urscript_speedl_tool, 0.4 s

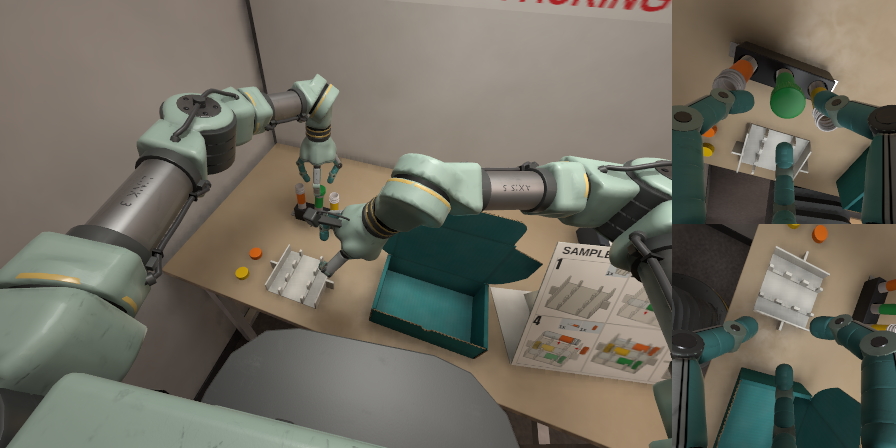R -6 425 288, -45 87 22, 45 0 89, 51, tips 0 -34 147, 29 17 146, -29 17 146. L -51 503 573, -5 100 0, 88 5 47, 58, tips 0 37 146, 32 -18 146, -32 -18 147. Base. Camera 666, 0 77 64, 100 0 0

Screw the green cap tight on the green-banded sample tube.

speedl(in_tool([0.000, -0.001, -0.001, 0.00, 0.00, 0.00]), a=5) # right
rq_move(163) # right
set_thumb([0.000, 0.000, 0.000]) # right
set_index([0.000, 0.000, 0.000]) # right
set_middle([0.000, 0.000, 0.000]) # right
speedl(in_tool([0.010, 0.016, 0.046, 0.08, -0.05, 0.01]), a=5) # left
rq_move(150) # left
set_thumb([0.000, 0.000, 0.000]) # left
set_index([0.000, 0.000, 0.000]) # left
set_middle([0.000, 0.000, 0.000]) # left
set_base([0.000, 0.000, 0.000])
